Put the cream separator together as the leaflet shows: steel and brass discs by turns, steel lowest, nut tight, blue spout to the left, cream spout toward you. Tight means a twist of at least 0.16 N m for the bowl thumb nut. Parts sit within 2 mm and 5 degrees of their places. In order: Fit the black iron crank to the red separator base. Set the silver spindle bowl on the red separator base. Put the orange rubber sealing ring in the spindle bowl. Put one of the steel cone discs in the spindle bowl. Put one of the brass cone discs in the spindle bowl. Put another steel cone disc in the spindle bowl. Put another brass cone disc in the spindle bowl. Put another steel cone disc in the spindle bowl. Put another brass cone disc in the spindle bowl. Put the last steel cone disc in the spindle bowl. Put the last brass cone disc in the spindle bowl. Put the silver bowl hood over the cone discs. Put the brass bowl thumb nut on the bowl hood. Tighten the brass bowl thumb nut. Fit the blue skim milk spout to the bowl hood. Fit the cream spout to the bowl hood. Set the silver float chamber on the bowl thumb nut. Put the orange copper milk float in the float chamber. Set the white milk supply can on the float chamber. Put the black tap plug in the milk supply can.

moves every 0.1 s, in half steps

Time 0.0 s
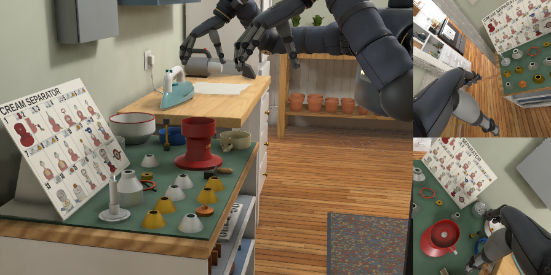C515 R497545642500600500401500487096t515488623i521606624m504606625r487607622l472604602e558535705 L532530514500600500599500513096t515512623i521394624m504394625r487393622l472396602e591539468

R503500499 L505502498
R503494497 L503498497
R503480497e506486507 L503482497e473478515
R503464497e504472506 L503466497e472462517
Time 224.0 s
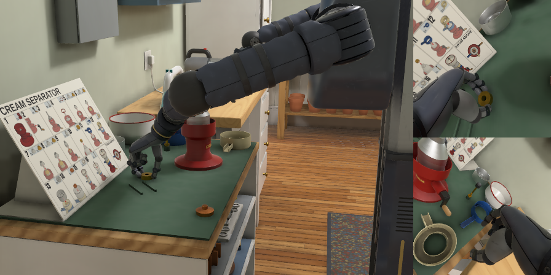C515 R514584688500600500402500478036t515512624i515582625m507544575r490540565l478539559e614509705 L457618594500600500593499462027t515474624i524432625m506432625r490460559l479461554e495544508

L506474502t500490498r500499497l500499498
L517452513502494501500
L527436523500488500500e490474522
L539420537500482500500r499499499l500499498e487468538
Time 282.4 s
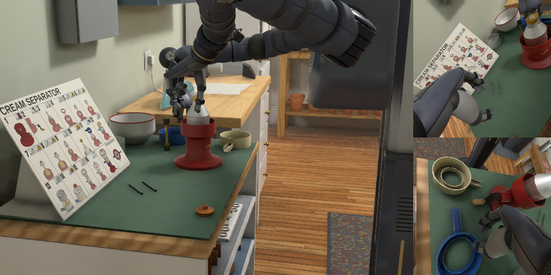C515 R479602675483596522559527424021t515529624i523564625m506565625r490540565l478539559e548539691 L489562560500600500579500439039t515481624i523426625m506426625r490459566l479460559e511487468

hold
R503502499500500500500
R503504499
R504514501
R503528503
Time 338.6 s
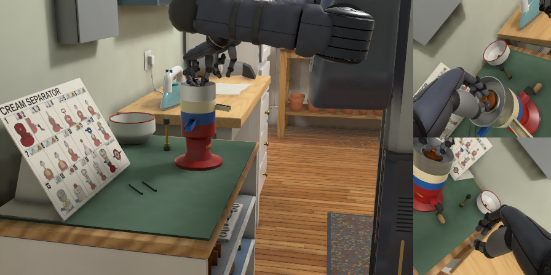C515 R514562688500600500403500478015t515532624i524562626m506561625r490540566l478539560e618503703 L494560628493600502584507447009t515465624i524442625m506441625r489458556l478458551e494504538

Lt500508500i500492500m500493500r500500503l500501504
Lr500501504l500501503
Lt500503500r500502507l501502506
Lr500501504l501501502
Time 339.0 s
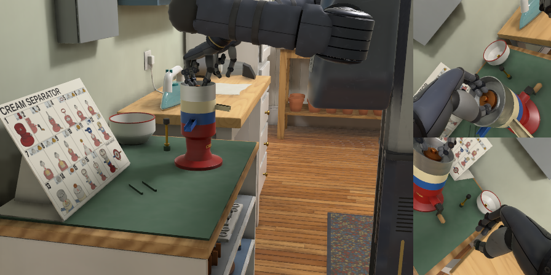C515 R514562688500600500403500478015t515532624i524562626m506561625r490540566l478539560e618503703 L494560628493600502584507447023t515473624i524434625m506434625r490459560l478460554e494504538

Lm501500500r500500504l501502503
Lr500500502l501501503
Lr500500502
Lr500500502
Ll500500501
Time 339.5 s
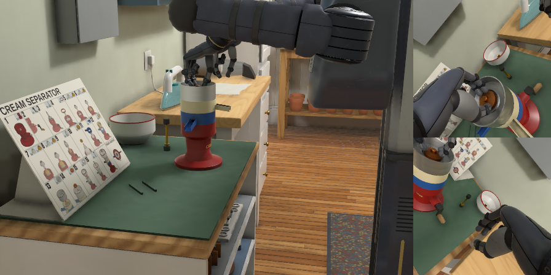C515 R514562688500600500403500478015t515532624i524562626m506561625r490540566l478539560e618503703 L494560628493600502584507447023t515472624i524434625m507434625r490459565l479461559e494504538

Rt500503500i500495500m500496500 L503500499r500501501
R501506496498504499500t500504500i500494500 L503490499
R500512494496508499500i500494500m500495500 L503476499
R496520488490514498500t500504500i500494499m500495500 L502458488
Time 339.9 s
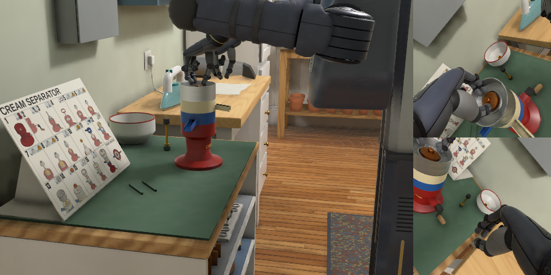C515 R513563687501600498402500482006t515535624i524556626m506557625r490540566l478539560e617503703 L494556628492600502584507447023t515472624i524434625m507434625r490460566l479462559e494503537

R493528484484520496500t500504500i500494500m500495500 L500448472501502498500
R491534479481524495500i500495500m500495500 L497460441499502497500
R490538477479528494500t500504500m500496500 L496484411499504497500e488492410
R490540475479530494500t500504500 L496506398499504497500e488506397
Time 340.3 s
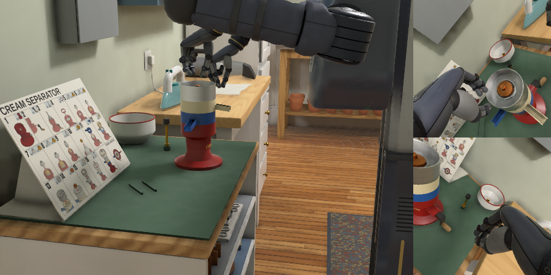C515 R511571683503598482400503501000t515539624i524551626m506551625r490540566l478539560e614506705 L493550614494600502583506445023t515472624i524434625m507434625r490460566l479462559e492499525

R490538477478530496500t500504500 L495518397500504496500e493516395
R490538477478528496500t500502499i499498499m500498499 L496524400498504495500
R491540479479528494500t501507497i499496498m500496498r500500498l501501498 L495524402
R491542479479530494500t501505498r500500497 L497526402499504497500
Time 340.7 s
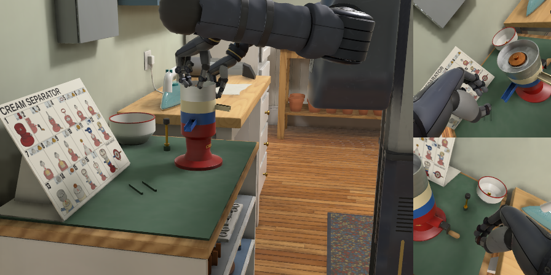C515 R508579677502594466403509521000t515541624i523550625m506550625r490540565l479539559e610510706 L491554592496600501582504443023t515472624i524434625m507434625r490460566l479462559e492502502

R490540477478530496500t500504499i500498499m500498499l501500497 L496526400499504497500e526520388
R490540475479528494500r500500497l500500498 L496526400497504497500
R492540476479528494500l500500498 L497522402498504495500
R491540479478530496500r500501498l500501498 L498522411
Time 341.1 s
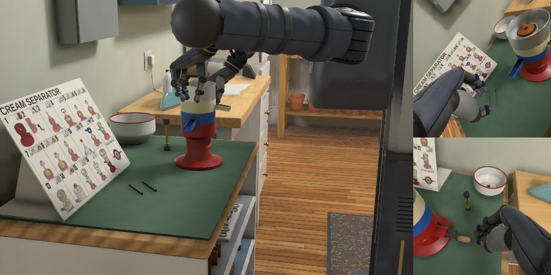C515 R505587671496587451410518539000t515541624i524550625m506550625r490540562l479540556e606515707 L490559571499600501580501440023t515472624i524434625m507434625r490460566l479462559e499507478

R491542479479530494500 L497520424499502497500
R492542477479530494500 L497514445
R492546476481528495500 L500510468498502499500
R492556471484522496500 L501506485
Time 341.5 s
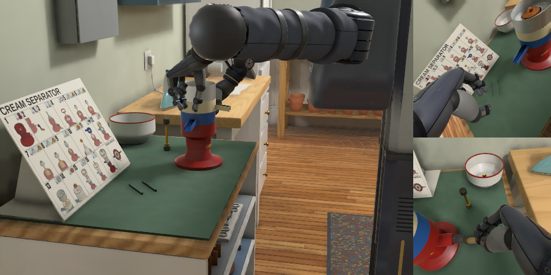C515 R502596665488579440421529553000t515541624i524550625m506550625r490541561l479540555e602522708 L489562560500600500579500439023t515472624i524434625m507434625r490460566l479462559e507510464

R492562471490514498500
R495548474494508500500
R499528480
R500512483
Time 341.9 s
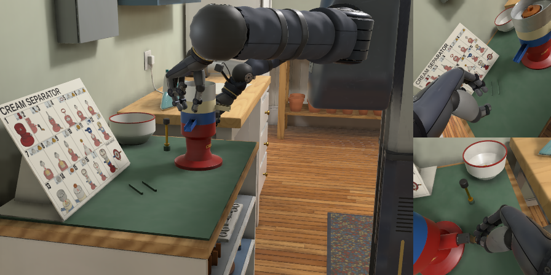C515 R501604661486576437423532556000t515541624i524550625m506550625r490541561l479540555e597529707 L489562560500600500579500439023t515472624i524434625m507434625r490460566l479462559e508510463

R500504483
R499502485
R501502487
R501502492
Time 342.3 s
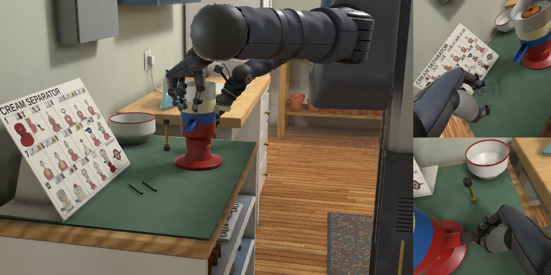C515 R500605658486577438424531556000t515541624i524550625m506550625r490541561l479540555e596531707 L489562560500600500579500439023t515472624i524434625m507434625r490460566l479462559e508510464

hold
hold
hold
R502500494500498500500
hold
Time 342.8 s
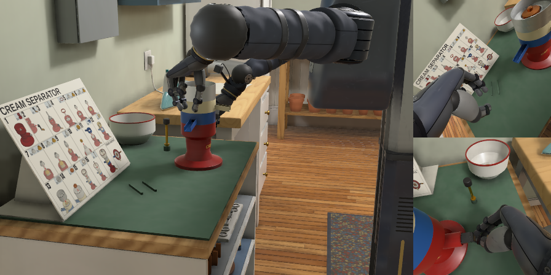C515 R500605658486577438423532556000t515541624i524550625m506550625r490541561l479540555e596531707 L489562561500600500579500439023t515472624i524434625m507434625r490460566l479462559e508510464

L501502498
hold
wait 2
R505494504
R507484516
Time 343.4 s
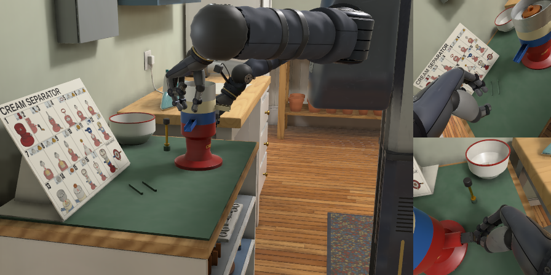C515 R500605658486577438423532556000t515541624i524550625m506550625r490541561l479540555e596531707 L489562560500600500579500439023t515472624i524434625m507434625r490460566l479462559e508510463

R509458527502498501500
R512438535504496501500t500503499m500499499
R515436534511486504500t500497500i500504501m500504500r500500501l500499501
R514448529519474505500t500487501i501513502m500515501r500500502l500500502
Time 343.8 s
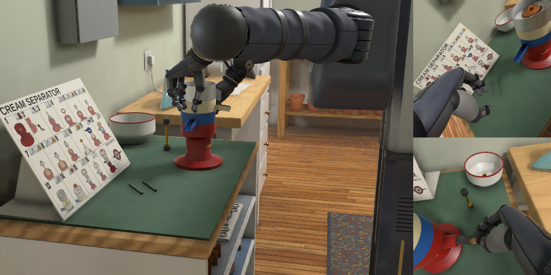C515 R502593665488579440420528553000t515541624i524551625m506551625r490541561l479540555e601521708 L489562560500600500579500439023t515472624i524434625m507434625r490460566l479462559e508510463

R513456527521470506500t500481501i500519501m500519501l500500502
R514462525521470506500t500483500i500517500m500518500r500500502l500500502
R516464525523470507500i499512499r500500502l500500502
R516464525523470507500
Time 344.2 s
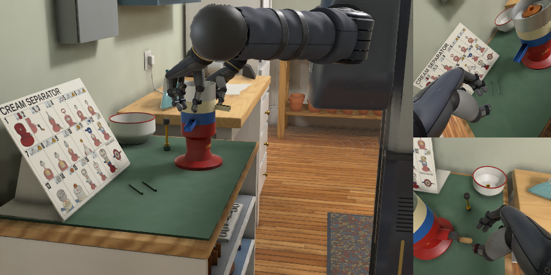C515 R505584671496588452409517538033t515523624i524570626m506571625r490541563l478540558e606515707 L488562560500600500579500439023t515472624i524434625m507434625r490460566l479462559e508510463

R516464525524470505500r499500502
R517464524524470505500l500499501
R517464524521470506500
R516466525521470506500r500499501
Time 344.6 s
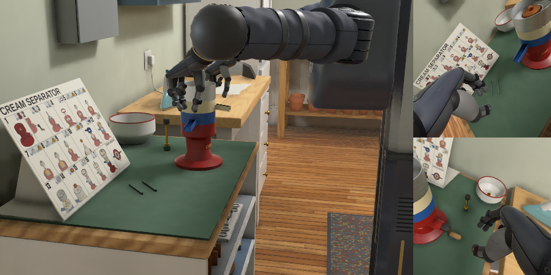C515 R508576677502595468402508519036t515521624i524573626m506572625r490541565l478539559e610510706 L489562560500600500579500439023t515472624i524434625m507434625r490460566l479462559e508510463

R516466525523470507500l501500501
R518466526523470507500
R519464524521470506500e509506499
R517464524521470506500e504508500
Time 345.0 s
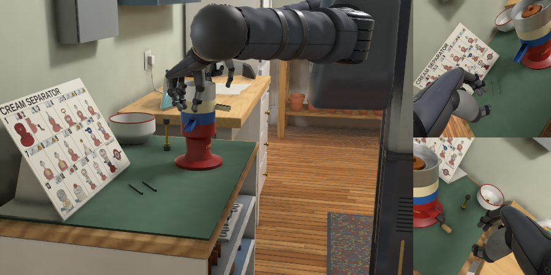C515 R511569683502599485400502498036t515521624i524573626m506572625r490540566l479539560e614506705 L489562560500600500579500439023t515472624i524434625m507434625r490460566l479462559e508510463

R515468523521472506500
R516476521520476503500
R511482515514482503500
R509488510507488503500
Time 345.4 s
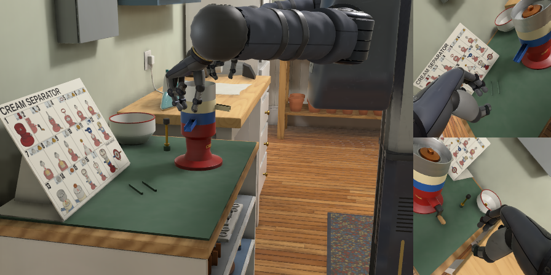C515 R513563687501600498402500481036t515521624i524573626m506572625r490540566l479539560e618504703 L489562560500600500579500439023t515472624i524434625m507434625r490460566l479462559e508510463

hold
hold
R504502501
hold
Rt500504500i500495500m500496500
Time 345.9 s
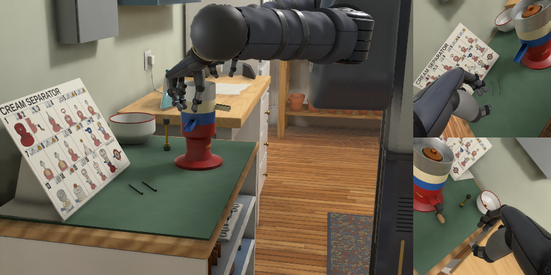C515 R514562688500600500403500478036t515521624i524573626m506572625r490540566l479539560e618503703 L489562560500600500579500439023t515472624i524434625m507434625r490460566l479462559e508510463

R501506496498504499500m500495500
R500512494494508498500t500504500i500494500
R495520490490514498500t500504500i500494500m500495500
R492528486484520496500i500494500m500495500
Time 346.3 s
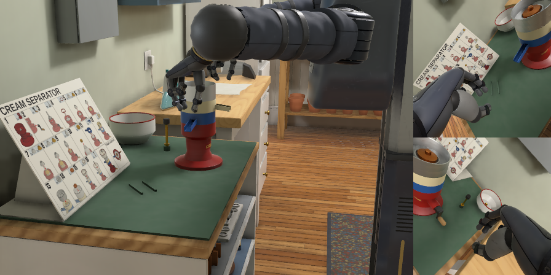C515 R513565686501600494401500485024t515526624i524565626m506566625r490540566l479539560e617504704 L489562560500600500579500439023t515472624i524434625m507434625r490460566l479462559e508510463

R492536482481524495500t500504500i500494500m500495500
R491538479479528494500t500504500i500494500m500495500
R490540477479530494500t500504500i500494500m500495500
R490540477479530494500t500504500i500494500m500495500
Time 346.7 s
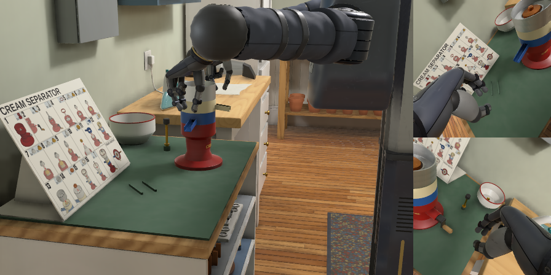C515 R510571682503598480400504503015t515530624i524559626m506561625r490540566l479539560e613507705 L489562560500600500579500439023t515472624i524434625m507434625r490460566l479462559e508510463

R490540477478528496500t500504500i500494500m500495500
R492540477478528496500t500504500i500494500m500495500
R491540479478530496500t500504500i500495499m500495500
R492540477479530494500t500504500m500495500
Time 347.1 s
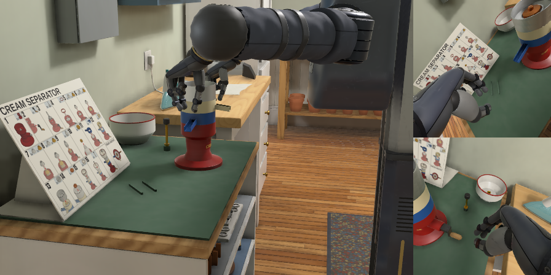C515 R507581675500592462404511526002t515535624i524551625m506554625r490540566l479539560e609511706 L489562560500600500579500439023t515472624i524434625m507434625r490460566l479462559e508510463

R492540477479530494500t500504500m500496500
R490540477479528494500t500505500
R492542477478528496500t500505500
R492542477478530496500t500505500
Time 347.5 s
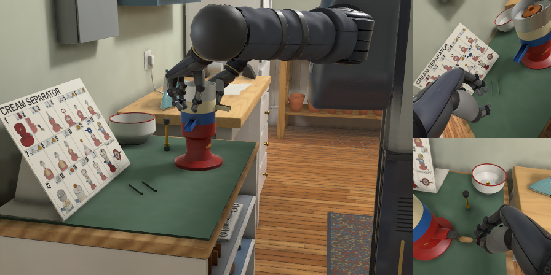C515 R504589670494585448412521543000t515540625i524551625m506551625r490540566l479539560e605517707 L489562560500600500579500439023t515472624i524434625m507434625r490460566l479462559e508510463

R492542477479530494500t500503499i500499500m500498499
R490546475479528494500t500507497i499496499m500496498r500501498l500500498
R492554471484522496500t500505498i499496499r500500497
R493560469490514498500t500503499i499497499m500498499l501500497
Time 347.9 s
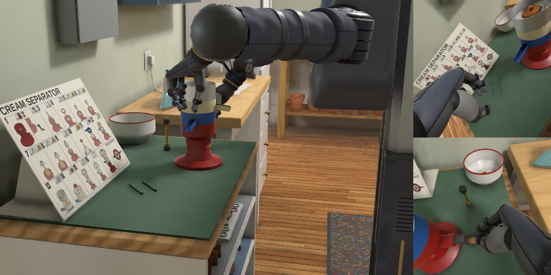C515 R502599664487578438422530555000t515541624i524550625m506550625r490540564l479539558e600524708 L489562560500600500579500439023t515472624i524434625m507434625r490460566l479462559e508510463

R495548474t500503499r500500497l501500497
R499528480498502499500
R500512483r500501498l500501498
R500504483
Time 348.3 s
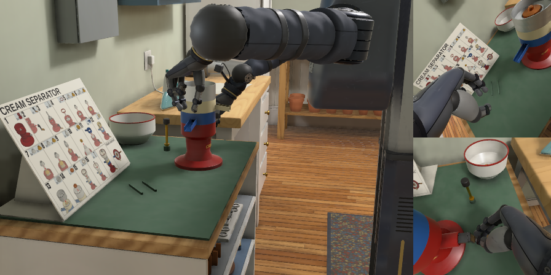C515 R501605659486577437423532556000t515541624i524550625m506550625r490540561l479540555e597530707 L489562560500600500579500439023t515472624i524434625m507434625r490460566l479462559e508510463

R499502485r500501499
R501502487
R501502492
hold
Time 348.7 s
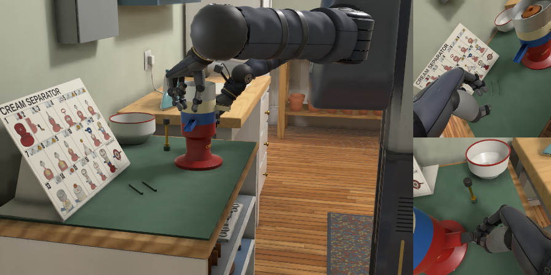C515 R500605658486577438423532556000t515541624i523549625m506550625r490541561l479540555e596531707 L489562561500600500579500439023t515472624i524434625m507434625r490460566l479462559e508510463

hold
hold
R505494504
R507484516
R509458527502498501500
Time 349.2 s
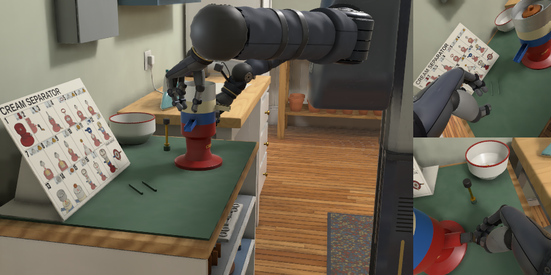C515 R500603659486577437423532556000t515541624i524550625m506550625r490541561l479540555e597529707 L489562560500600500579500439023t515472624i524434625m507434625r490460566l479462559e508510463

R512438535504496501500i500499500
R515436534511486504500t500498500i500504501m500505501r500500501l500499501
R514446529519476505500t500488501i501514501m501515501r500500502l501499503
R513456527521470506500t500481500i500520500m501516500l500498503
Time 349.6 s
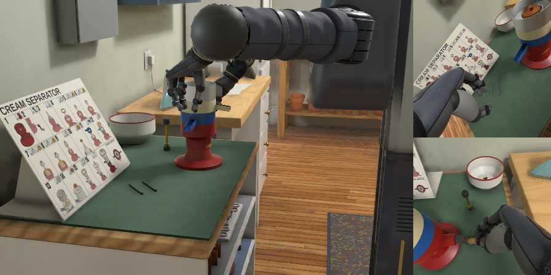C515 R503592666489580441419527552000t515540624i524552626m507552625r490541561l479540555e603520708 L489562560500600500579500439023t515472624i524434625m507434625r490460566l479462559e508510463

R514462525523470507500t500483500i500518500m500518500r500500502
R516466525523470507500i499511500r500500502l500500502
R516464525522470504500i500505500r500500502
R516464525522470504500r500500502
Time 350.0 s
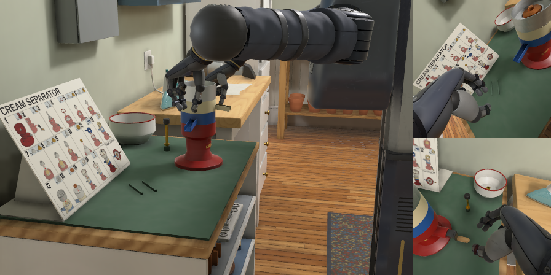C515 R506583672497589454408516536034t515522624i524571626m507572625r490541564l479539559e607514707 L488562560500600500579500439023t515472624i524434625m507434625r490460566l479462559e508510463

R516464525523470507500
R516464525523470507500
R517466524523470507500
R517466524521470506500
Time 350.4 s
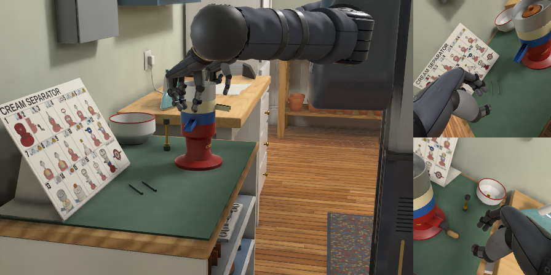C515 R509575678502595470402507517036t515521624i524573626m507573626r490541565l479539559e611509706 L489562560500600500579500439023t515472624i524434625m507434625r490460566l479462559e508510463

R516464525521470506500
R518464526523470507500
R519466524523470507500
R517468522521472506500e500510500
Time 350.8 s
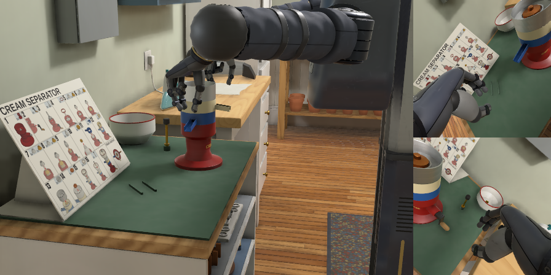C515 R512567684502599490400501492036t515521624i524573626m507573626r490541565l479539559e615504704 L489562560500600500579500439023t515472624i524434625m507434625r490460566l479462559e508510463

R516474521518476505500e497510501
R511482515514482503500e497508503
R509490510508488501500
hold
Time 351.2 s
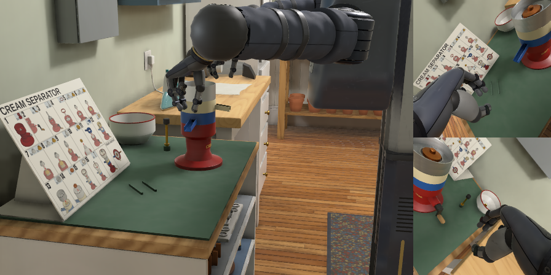C515 R514562688500600500402500478036t515521624i524573626m507573626r490541565l479539559e618503703 L489562560500600500579500439023t515472624i524434625m507434625r490460566l479462559e508510463

hold
R504502501
hold
R502502501t500501500i500499500m500499500
R491506501500502500500
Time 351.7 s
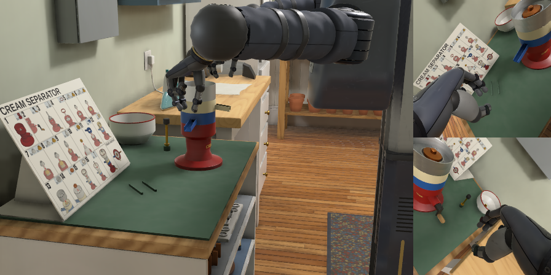C515 R514562688500600500402500478036t515521624i524572626m507573626r490541565l479539559e618503703 L489562560500600500579500439023t515472624i524434625m507434625r490460566l479462559e508510463

R477512500502504501500
R452522501500508500500
R429530501500512500500
R409536502500514500500
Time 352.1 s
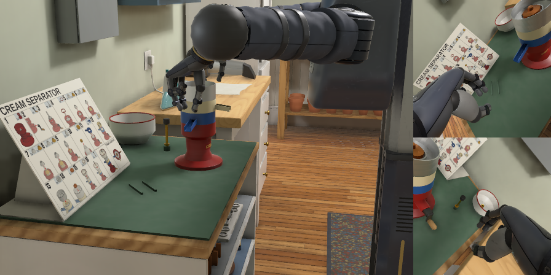C515 R501566688500600500401500485035t515522624i524572626m507572625r490541565l479539559e608512707 L489562560500600500579500439023t515472624i524434625m507434625r490460566l479462559e508510463

R401538501502516501500
R400540498502516501500
R402540499501516503500
R402538499501516503500
